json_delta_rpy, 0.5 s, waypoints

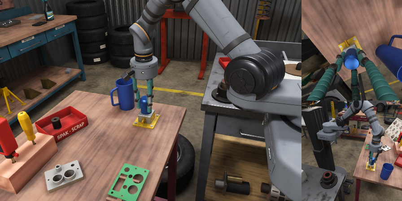R 566 -183 77, 0 0 -100, 97 24 0, 44. Base. Camera 279 552 582, 29 -80 -52, -95 -32 -3

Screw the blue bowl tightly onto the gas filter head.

{"arm": {"position": {"x": 0.1, "y": -0.2, "z": 0.1}, "rotation": {"roll": 0.3, "pitch": -0.2, "yaw": -61.9}, "grip": 0.29}, "base": {"forward": 0.0, "left": 0.1, "turn_left": 0.0}}
